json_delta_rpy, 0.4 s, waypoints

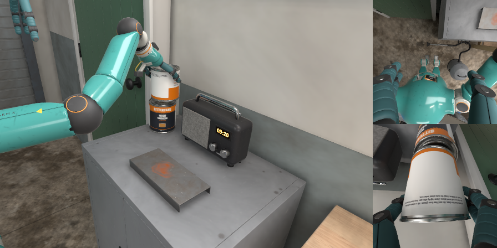R 756 -176 214, 68 17 -71, -26 97 -1, 100, tips 0 -60 146, 12 57 147, -12 57 147. L 368 -57 366, 0 0 -100, 0 -100 0, 126, tips 0 75 145, 12 -74 147, -12 -74 147. Camera 223 -887 460, 61 66 -44, 75 -66 5

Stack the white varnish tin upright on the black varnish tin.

{"right": {"position": {"x": -4.7, "y": 1.8, "z": -1.2}, "rotation": {"roll": 0.1, "pitch": -0.2, "yaw": 0.0}, "grip": 0.67, "thumb": {"thumb_x": 0.0, "thumb_y": 38.4, "thumb_z": -2.7}, "index": {"index_x": 0.0, "index_y": -31.8, "index_z": -1.0}, "middle": {"middle_x": 0.0, "middle_y": -30.8, "middle_z": -1.0}}, "left": {"position": {"x": -1.0, "y": 0.3, "z": 0.3}}}
